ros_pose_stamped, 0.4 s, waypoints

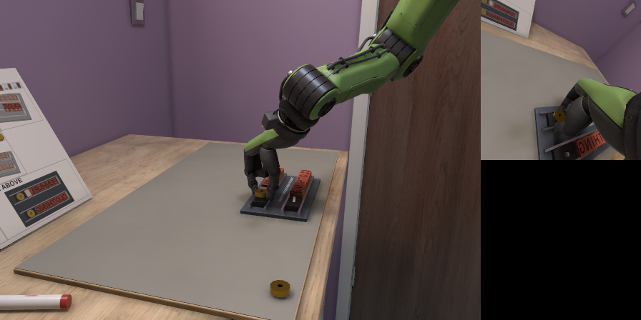R 280 -431 43, -1 2 -100, 3 -100 -2, 12, tips 11 28 124, 15 66 125, 7 43 68, -10 40 60. Base. Camera 711 135 320, -53 -79 -29, -83 56 0
pose: {position: {x: 0.2803, y: -0.4306, z: 0.0433}, orientation: {x: -1.000, y: -0.013, z: 0.003, w: 0.011}}
gripper: {position: 0.0118}
thumb: {thumb_x: 0.0111, thumb_y: 0.0280, thumb_z: 0.1238}
index: {index_x: 0.0151, index_y: 0.0661, index_z: 0.1254}
middle: {middle_x: 0.0067, middle_y: 0.0434, middle_z: 0.0680}
ring: {ring_x: -0.0098, ring_y: 0.0402, ring_z: 0.0603}
base: {forward: 0.0000, left: 0.0000, turn_left: 0.000}

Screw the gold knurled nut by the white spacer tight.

pose: {position: {x: 0.2800, y: -0.4323, z: 0.0436}, orientation: {x: -0.950, y: -0.312, z: 0.001, w: 0.004}}
gripper: {position: 0.0155}
thumb: {thumb_x: 0.0116, thumb_y: 0.0258, thumb_z: 0.1234}
index: {index_x: 0.0153, index_y: 0.0681, index_z: 0.1250}
middle: {middle_x: 0.0066, middle_y: 0.0435, middle_z: 0.0682}
ring: {ring_x: -0.0098, ring_y: 0.0403, ring_z: 0.0605}
